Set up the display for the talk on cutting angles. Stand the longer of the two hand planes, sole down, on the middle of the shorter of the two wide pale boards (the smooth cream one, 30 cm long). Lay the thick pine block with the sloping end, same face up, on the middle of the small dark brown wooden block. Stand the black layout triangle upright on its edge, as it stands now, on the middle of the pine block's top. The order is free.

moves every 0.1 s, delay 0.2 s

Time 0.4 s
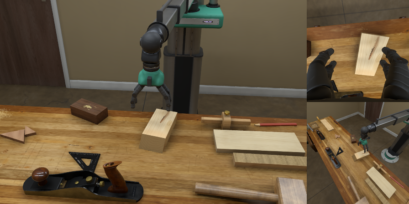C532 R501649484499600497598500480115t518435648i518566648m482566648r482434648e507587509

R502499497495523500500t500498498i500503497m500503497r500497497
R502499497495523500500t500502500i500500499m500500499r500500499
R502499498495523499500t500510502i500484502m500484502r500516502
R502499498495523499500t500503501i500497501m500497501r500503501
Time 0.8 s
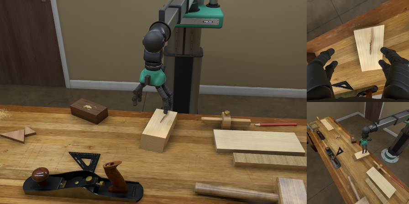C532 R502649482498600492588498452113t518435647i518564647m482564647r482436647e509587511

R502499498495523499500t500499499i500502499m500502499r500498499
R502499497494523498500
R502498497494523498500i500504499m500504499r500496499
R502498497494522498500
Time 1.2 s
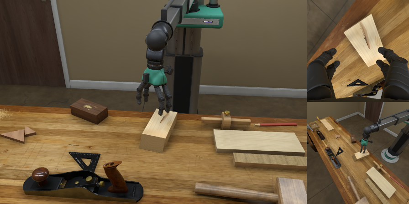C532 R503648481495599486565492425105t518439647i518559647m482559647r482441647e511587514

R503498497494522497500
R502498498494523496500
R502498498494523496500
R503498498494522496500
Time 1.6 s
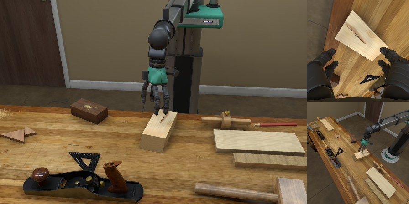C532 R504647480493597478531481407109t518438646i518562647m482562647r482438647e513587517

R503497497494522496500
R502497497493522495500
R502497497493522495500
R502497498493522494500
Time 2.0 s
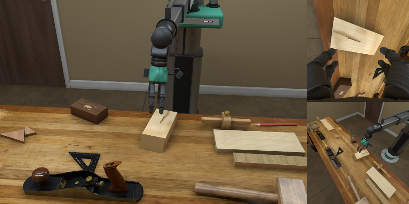C532 R505646478491595471497471404109t518438646i518562647m482562647r482438647e515587520

R502497498493521494500
R502497498493521494500
R502497497493521493500
R502496497493522493500
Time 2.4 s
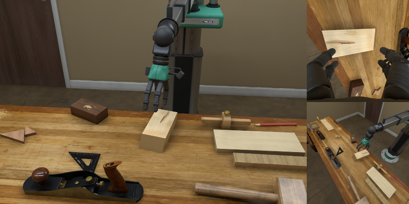C532 R505645477489593466467464413109t518438646i518562647m482562647r482438647e516587522

R502496498493522493500
R502496498493521492500
R502496497492520492500
R502496497492520492500
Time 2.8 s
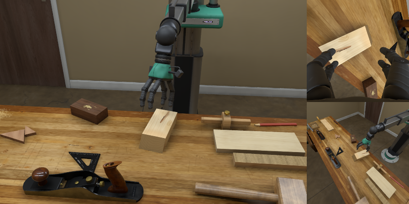C532 R506643476487590459434462436109t518438646i518562647m482562647r482438647e519587525

R503496498492521491500
R502495497492520491500
R502495497492520491500
R503495497492520490500
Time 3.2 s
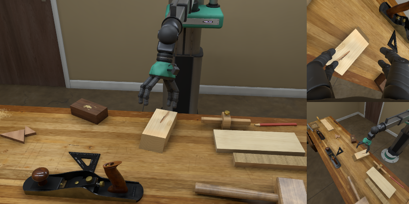C532 R507641474485587453413466465109t518438646i518562647m482562647r482438647e521587528

R503495497492520490500
R502495498492519490500
R502495498491519489500
R502495498492519489500
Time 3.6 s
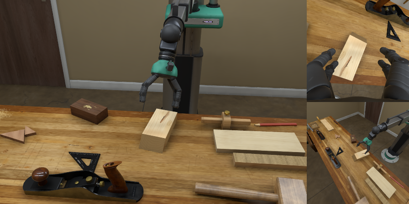C532 R508639473483583447402478496109t518438646i518562647m482562647r482438647e523587530

R502495497492518489500
R502495498493515491500
R501496499494511493500
R501498499497507496500
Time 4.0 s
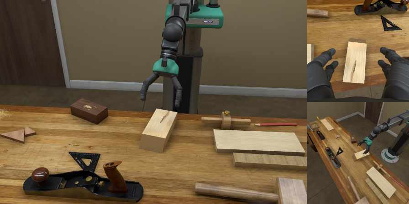C532 R509636472482580442403495524109t518438646i518562647m482562647r482438647e524587532

R500499499499503498500
hold
hold
R500500500
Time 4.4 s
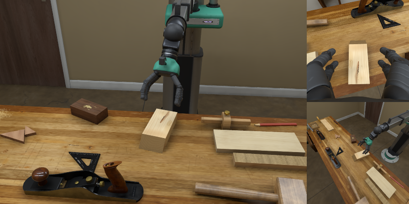C532 R509636471481579441405500531109t518438646i518562647m482562647r482438647e525587532

R500504500e500504500
R500511500e500512501
R500519500e499518500
R500525500e499522499
R499529500e498522496
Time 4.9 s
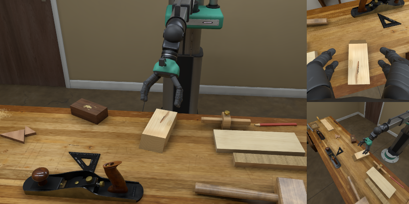C532 R509639472481579441405500530109t518438646i518562647m482562647r482438647e525592532

R500528500e499522497
R500525500e500522500
R500525500e500521500
R500525500e500521500
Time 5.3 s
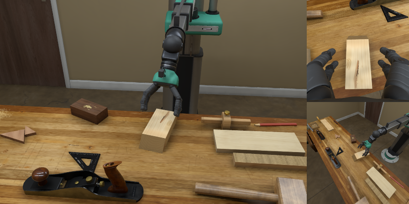C532 R509649471482580443405500530109t518438646i518562647m482562647r482438647e524599531

R500525500e500522500
R500525500e500522500
R500523500e500522501
R500517500e501520504
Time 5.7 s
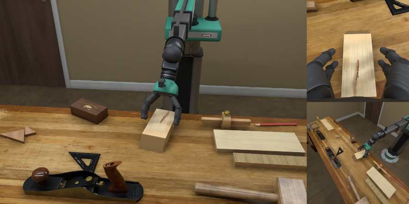C532 R509658471482580442405500530109t518438646i518562647m482562647r482438647e525609531

R500508500e501510503
Re500502501
R500499500
hold
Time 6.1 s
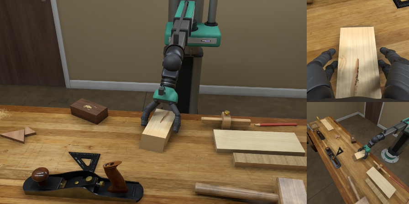C532 R509666471481579441405500530109t518438646i518562647m482562647r482438647e525617532

hold
Rt500510500i500493500m500493500r500507500
Rt500515500i500488500m500488500r500512500
Ri500488500m500488500r500512500
Rt500506500i500488500m500488500r500512500
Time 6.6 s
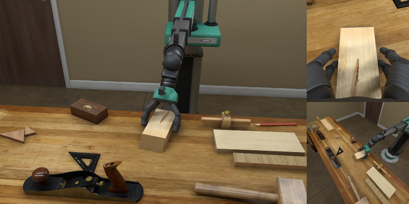C532 R509665471481579441405500530100t518443647i518558647m482558647r482442647e525617532

Rt500493500i500497500m500497500r500503500
Rt500504501i500483500m500483500r500517500
Rt500517500i500468496m500468496r500532496
Rt500524499i500460493m500460493r500541493
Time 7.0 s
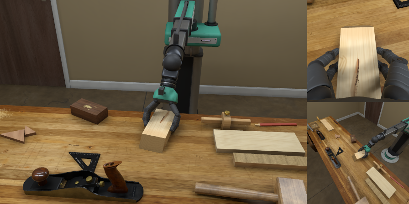C532 R509665471481579441405500530088t518447647i518551647m482551647r482449647e525617532

Ri500462493
hold
Rr500542493
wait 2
R500499500
R500493500e500493501
R500484500e500484501
R500476501e501479502
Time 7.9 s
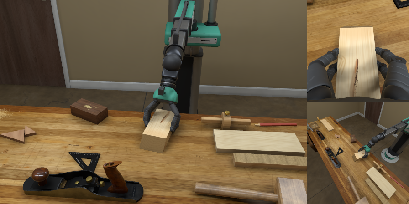C532 R509665471482579441405500530082t518449647i518547647m482547647r482449646e525617532

R500473501e501478504
R500474501e501478503
R500479500e500479500
R500487500e499487498
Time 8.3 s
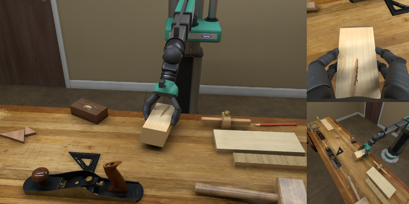C532 R509655471481578440405500530082t518449647i518547647m482547647r482449646e525606533

R500496500e500497500
Re500502501
hold
hold
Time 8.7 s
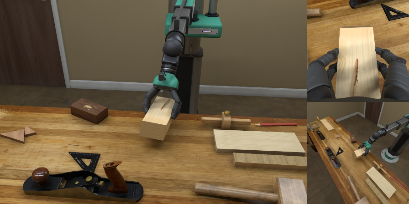C532 R509651471481579441405500530082t518449647i518547647m482547647r482449646e525602532

R494499503499497500500
R486499506499493500500
R477500509500488500500
R471500511500485500500
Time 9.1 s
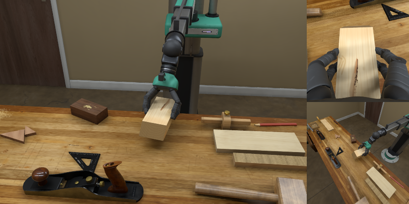C532 R507651472483579440404500527082t518449647i518547647m482547647r482449646e521603534

R466500513500483500500
R464500514500482500500
R463500513500482500500
R463500513500482500500
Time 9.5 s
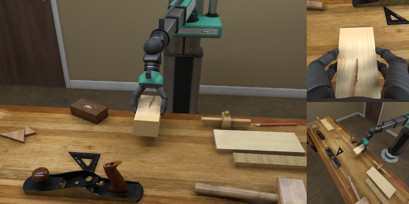C532 R494651477498579438400500504082t518449647i518547647m482547647r482449646e500603539

R462499514499481500500
R463499514499481500500
R463500513500481500500
R463500513500481500500
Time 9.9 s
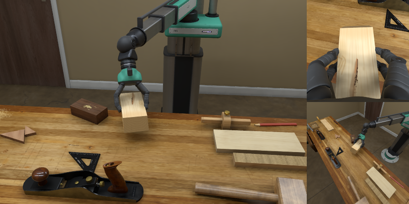C532 R478651483515578440403500476082t518449647i518547647m482547647r482449646e477603543

R462500513500482500500
R463500513500482500500
R463500513500482500500
R463500513500482500500
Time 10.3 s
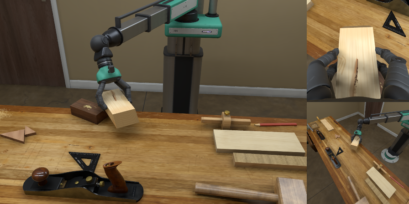C532 R462651488531578446414500450082t518449647i518547647m482547647r482449646e453603543

R463500513500481500500
R464500512501482500500
R466500511501483499500
R471500510500485500500
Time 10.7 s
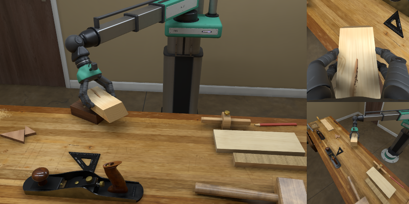C532 R446651494545578457431500427082t518449647i518547647m482547647r482449646e431603540

R479500507500489500500
R486500505500493500500
R493500503
hold
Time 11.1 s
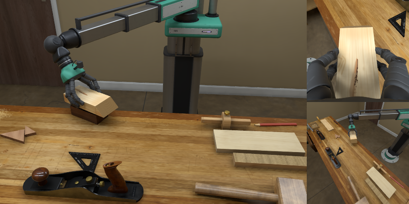C532 R435651498553578467447500415082t518449647i518547647m482547647r482449646e417603537

hold
R500500500
hold
hold
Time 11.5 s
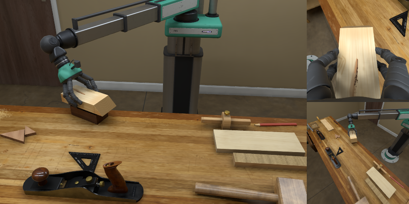C532 R434651499554578468449500414082t518449647i518547647m482547647r482449646e417603538

R500502500
R500506500e499508499
R500510500e499511499
R500509500e499510499
hold
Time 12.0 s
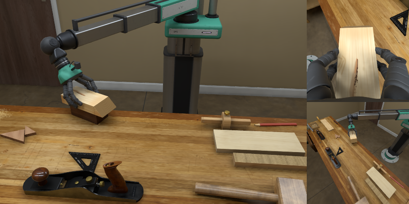C532 R434653499554578468449500414082t518449647i518547647m482547647r482449646e417605537

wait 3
R500501500t500513500i500477498m500477498r500525498
Rt500502500i500496500m500496500r500505500
Rt500499500i500501500m500501500r500499500
Rt500498500i500502500m500502500r500498500
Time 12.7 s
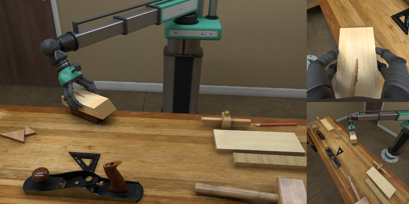C532 R434654499553578468449500414085t518448647i518548647m482548647r482448646e417606537

Rt500497500i500503500m500503500r500497500
Rt500494500i500507500m500507500r500494500
Rt500487499i500515500m500515500r500486500
Rt500482499i500520500m500520500r500484501
Rt500488500i500514500m500514500
Ri500509500m500509500r500492500
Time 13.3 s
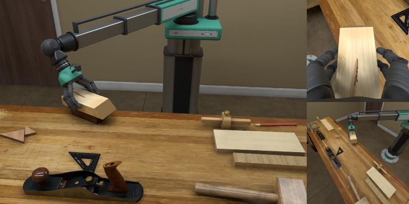C532 R434654499553578468449500414101t518440647i518557647m482557647r482441647e417606537

Rt500498501i500504500m500504500
Rt500498500
hold
R500500500
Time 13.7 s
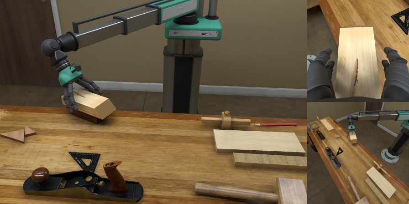C532 R434654499553578468448500414126t518427647i518574647m482574647r482426647e417606537

R500496500e499496500
R500488500e499489500
R500482500e499482499
R500482500e500482499
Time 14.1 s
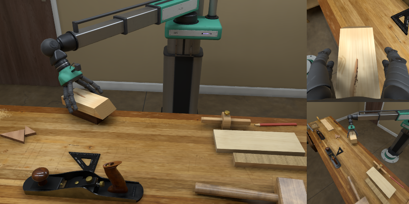C532 R434652498554578468448500414126t518426647i518574647m482574647r482426647e417604537

R500487500e500487499
hold
hold
hold
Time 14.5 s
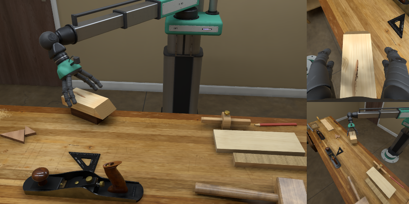C532 R434646499554578468449500414126t518426647i518574647m482574647r482426647e417598537

hold
R503497498501502497500t500503500i500498500m500497500r500503500
R505494496501504494500t500511500i500489500m500489500r500511500
R509491490501507492500t500512500i500489500m500489500r500512500
R512489483501511490500t500510499i500490499m500489499r500510499
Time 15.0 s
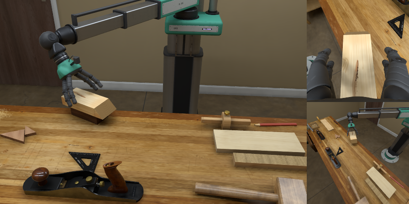C532 R435646498555577468447503415126t518428647i518572647m482572647r482428647e417598537

R514491474501514491500t500507499i500490499m500490499r500510499
R514494467501516494500t500505500i500489500m500489500r500511500
R513497460500517497500t500505500i500488500m500488500r500512500
R512499455499518500500t500506500i500488500m500487500r500512500
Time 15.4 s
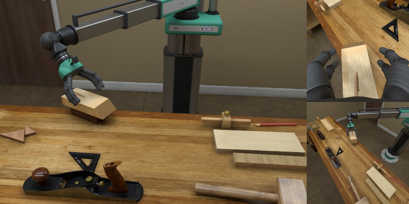C532 R440642491559571460436511424103t518441646i518559647m482558647r482441647e419598534

R511502451500518502500t500508500i500488500m500488500r500512500
R510503450501517502500t500508500i500488500m500488500r500512500
R508505450502517502500t500509500i500488500m500488500r500512500
R509506450503516502500t500509500i500488500m500488500r500512500
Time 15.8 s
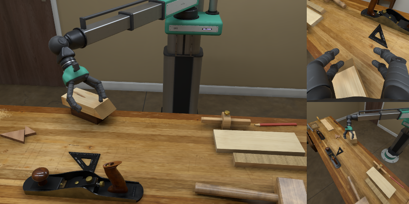C532 R446642468545571445416512446077t518450647i518543647m482542647r482457647e433598520

R509509452505516503500t500509500i500488500m500488500r500512500
R509511455507516503500t500512500i500488500m500488500r500512500
R509512460509515504500t500512500i500489500m500489500r500511500
R508513465510514504500t500512500i500495500m500495500r500505500
